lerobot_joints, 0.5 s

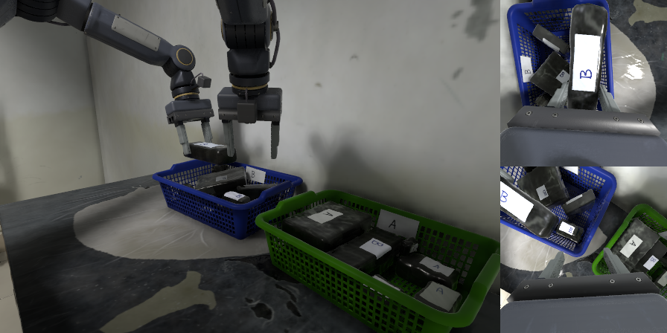R joints -8 53 18 76 -38 49 3, 596 -12 209, 22 17 -96, 61 -79 0, 76. L joints 16 54 20 64 -19 63 -89, 610 206 174, 1 -33 -94, -100 4 -3, 56. Torso joints 521. Camera 210 -426 337, 65 71 -28, 74 -67 1
{"right_j1.pos": -8.5, "right_j2.pos": 53.1, "right_j3.pos": 18.0, "right_j4.pos": 76.3, "right_j5.pos": -38.1, "right_j6.pos": 48.7, "right_j7.pos": 3.1, "right_grip.pos": 69, "left_j1.pos": 16.4, "left_j2.pos": 54.4, "left_j3.pos": 19.7, "left_j4.pos": 64.4, "left_j5.pos": -18.8, "left_j6.pos": 63.2, "left_j7.pos": -89.1, "left_grip.pos": 51, "t1.pos": 520.7}

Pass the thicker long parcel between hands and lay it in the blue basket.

{"right_j1.pos": -1.8, "right_j2.pos": 51.2, "right_j3.pos": 10.1, "right_j4.pos": 75.6, "right_j5.pos": -36.5, "right_j6.pos": 44.2, "right_j7.pos": 12.7, "right_grip.pos": 58, "left_j1.pos": 20.5, "left_j2.pos": 48.7, "left_j3.pos": 17.6, "left_j4.pos": 75.9, "left_j5.pos": -13.8, "left_j6.pos": 48.4, "left_j7.pos": -75.4, "left_grip.pos": 44, "t1.pos": 520.9}
